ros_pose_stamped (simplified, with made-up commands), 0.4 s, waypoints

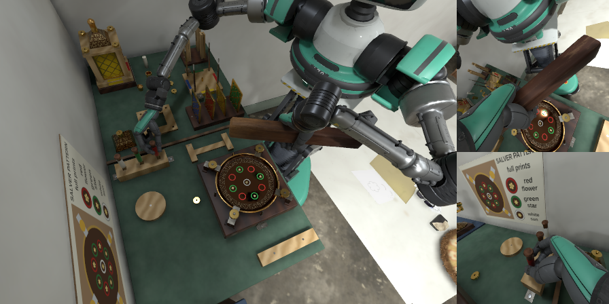R 608 -242 95, 13 69 -72, 98 -20 -1, 0, tips 18 38 125, 23 60 122, 5 38 109, -10 38 59, -21 38 55. L 381 112 288, 22 19 -96, 77 56 29, 0, tips 17 -53 119, 21 -61 124, 4 -55 123, -12 -55 120, -27 -67 109. Base. Camera 755 188 805, -40 -31 -86, -71 70 8
right_pose: {position: {x: 0.6080, y: -0.2424, z: 0.0949}, orientation: {x: -0.719, y: -0.584, z: -0.287, w: 0.244}}
right_gripper: {position: 0.0000}
right_thumb: {thumb_x: 0.0177, thumb_y: 0.0376, thumb_z: 0.1248}
right_index: {index_x: 0.0226, index_y: 0.0602, index_z: 0.1224}
right_middle: {middle_x: 0.0049, middle_y: 0.0378, middle_z: 0.1088}
right_ring: {ring_x: -0.0099, ring_y: 0.0376, ring_z: 0.0591}
right_little: {little_x: -0.0211, little_y: 0.0381, little_z: 0.0546}
left_pose: {position: {x: 0.3813, y: 0.1116, z: 0.2878}, orientation: {x: 0.446, y: 0.883, z: 0.138, w: 0.056}}
left_gripper: {position: 0.0000}
left_thumb: {thumb_x: 0.0167, thumb_y: -0.0531, thumb_z: 0.1191}
left_index: {index_x: 0.0212, index_y: -0.0615, index_z: 0.1243}
left_middle: {middle_x: 0.0040, middle_y: -0.0550, middle_z: 0.1227}
left_ring: {ring_x: -0.0124, ring_y: -0.0552, ring_z: 0.1200}
left_little: {little_x: -0.0272, little_y: -0.0666, little_z: 0.1089}
base: {forward: 0.0000, left: 0.0000, turn_left: 0.000}

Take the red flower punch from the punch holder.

right_pose: {position: {x: 0.6040, y: -0.2348, z: 0.1568}, orientation: {x: -0.720, y: -0.583, z: -0.288, w: 0.244}}
right_thumb: {thumb_x: 0.0175, thumb_y: 0.0536, thumb_z: 0.1202}
right_index: {index_x: 0.0212, index_y: 0.0509, index_z: 0.1190}
right_middle: {middle_x: 0.0047, middle_y: 0.0420, middle_z: 0.1117}
right_ring: {ring_x: -0.0100, ring_y: 0.0375, ring_z: 0.0588}
right_little: {little_x: -0.0211, little_y: 0.0384, little_z: 0.0556}
left_pose: {position: {x: 0.3738, y: 0.1052, z: 0.2876}, orientation: {x: 0.422, y: 0.895, z: 0.138, w: 0.051}}
left_thumb: {thumb_x: 0.0207, thumb_y: -0.0681, thumb_z: 0.1101}
left_index: {index_x: 0.0205, index_y: -0.0478, index_z: 0.1195}
left_middle: {middle_x: 0.0040, middle_y: -0.0555, middle_z: 0.1224}
left_ring: {ring_x: -0.0124, ring_y: -0.0550, ring_z: 0.1200}
left_little: {little_x: -0.0282, little_y: -0.0647, little_z: 0.1089}
base: {forward: -0.0001, left: -0.0001, turn_left: 0.000}
